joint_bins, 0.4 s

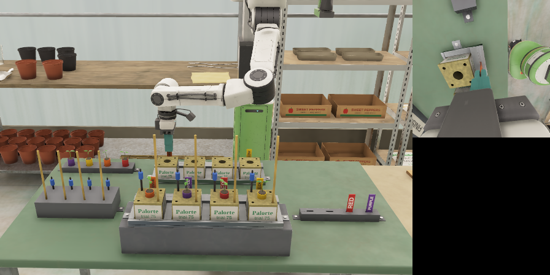R joints 1 65 99 97 -64 -85 -12, 575 -357 94, 0 0 -100, -100 -2 0, 2. Torso joints 583. Base. Camera 1905 -155 738, -91 -4 -41, -5 100 0

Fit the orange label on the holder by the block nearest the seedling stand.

129 128 132 125 128 133 129 0 128 128 128 128
